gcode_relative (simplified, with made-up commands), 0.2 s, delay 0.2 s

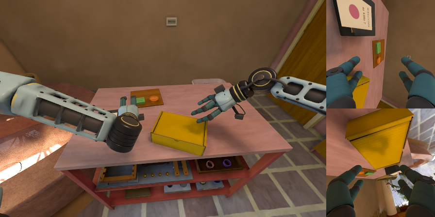R 534 -71 168, 8 69 -72, -93 31 20, 79, tips 19 -48 132, 19 48 131, -19 48 131, -19 -48 131. L 489 206 169, 83 31 -45, 42 16 89, 87, tips 18 51 131, 19 -52 131, -19 -50 131, -19 51 131. Base. Head 10 41. Camera 137 14 511, 74 13 -66, 17 -99 0

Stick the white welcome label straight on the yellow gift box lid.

T1 G91 G1 X-1.9 Y2.3 Z1.3 A-0.1 B-0.1 C0.0 S79.3
T2 G91 G1 X-2.0 Y2.2 Z0.5 A-0.1 B-0.1 C0.0 S86.8
M100 (base) -25.7 32.6 0.1
